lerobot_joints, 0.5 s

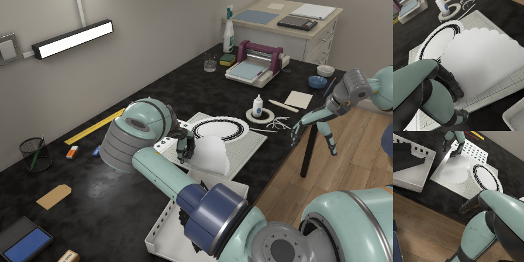R joints 97 39 -83 118 -93 77 -138, 452 -65 179, -22 -9 -97, 75 62 -23, 96, tips 15 -12 123, 21 106 124, 4 107 125, -13 107 122. L joints 109 42 -133 74 -47 41 150, 635 289 44, -17 4 -99, -74 65 15, 22, tips 15 -28 124, 21 -66 125, 4 -65 125, -13 -66 122. Torso joints 279. Camera -210 395 773, 80 -14 -59, -18 -98 -1
{"right_j1.pos": 97.4, "right_j2.pos": 39.2, "right_j3.pos": -82.9, "right_j4.pos": 117.7, "right_j5.pos": -93.1, "right_j6.pos": 77.4, "right_j7.pos": -137.8, "right_grip.pos": 100, "right_thumb_x.pos": 15.3, "right_thumb_y.pos": -11.9, "right_thumb_z.pos": 122.9, "right_index_x.pos": 21.0, "right_index_y.pos": 106.0, "right_index_z.pos": 124.1, "right_middle_x.pos": 3.9, "right_middle_y.pos": 106.5, "right_middle_z.pos": 125.3, "right_ring_x.pos": -12.7, "right_ring_y.pos": 106.8, "right_ring_z.pos": 121.7, "left_j1.pos": 108.8, "left_j2.pos": 42.1, "left_j3.pos": -133.3, "left_j4.pos": 74.1, "left_j5.pos": -47.0, "left_j6.pos": 41.0, "left_j7.pos": 149.9, "left_grip.pos": 23, "left_thumb_x.pos": 14.6, "left_thumb_y.pos": -28.4, "left_thumb_z.pos": 124.3, "left_index_x.pos": 21.1, "left_index_y.pos": -65.6, "left_index_z.pos": 125.2, "left_middle_x.pos": 4.4, "left_middle_y.pos": -65.4, "left_middle_z.pos": 125.1, "left_ring_x.pos": -12.8, "left_ring_y.pos": -66.1, "left_ring_z.pos": 121.6, "t1.pos": 278.8}

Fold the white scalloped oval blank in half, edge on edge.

{"right_j1.pos": 97.4, "right_j2.pos": 39.1, "right_j3.pos": -82.9, "right_j4.pos": 117.5, "right_j5.pos": -93.1, "right_j6.pos": 77.4, "right_j7.pos": -137.8, "right_grip.pos": 100, "right_thumb_x.pos": 14.9, "right_thumb_y.pos": -12.2, "right_thumb_z.pos": 123.0, "right_index_x.pos": 21.0, "right_index_y.pos": 106.4, "right_index_z.pos": 123.8, "right_middle_x.pos": 3.8, "right_middle_y.pos": 107.0, "right_middle_z.pos": 125.5, "right_ring_x.pos": -12.9, "right_ring_y.pos": 107.1, "right_ring_z.pos": 121.8, "left_j1.pos": 106.0, "left_j2.pos": 41.5, "left_j3.pos": -132.9, "left_j4.pos": 72.9, "left_j5.pos": -46.8, "left_j6.pos": 39.1, "left_j7.pos": 148.8, "left_grip.pos": 23, "left_thumb_x.pos": 14.6, "left_thumb_y.pos": -28.1, "left_thumb_z.pos": 124.4, "left_index_x.pos": 21.0, "left_index_y.pos": -65.7, "left_index_z.pos": 125.2, "left_middle_x.pos": 3.4, "left_middle_y.pos": -65.8, "left_middle_z.pos": 125.8, "left_ring_x.pos": -12.8, "left_ring_y.pos": -66.2, "left_ring_z.pos": 121.6, "t1.pos": 278.8}
